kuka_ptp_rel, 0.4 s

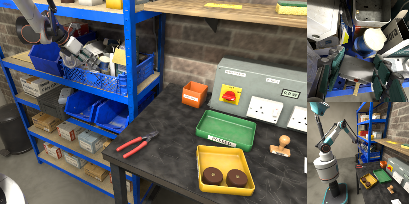R joints -34 50 139 -33 65 57, 747 328 107, 62 -18 -76, -27 -96 0, 59. Torso joints 197. Camera 28 -362 493, 75 38 -54, 46 -89 2

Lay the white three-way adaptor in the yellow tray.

PTP_REL {A1 -0.24, A2 -1.41, A3 -0.89, A4 -1.36, A5 -0.52, A6 0.71}
GRIP(43.9)
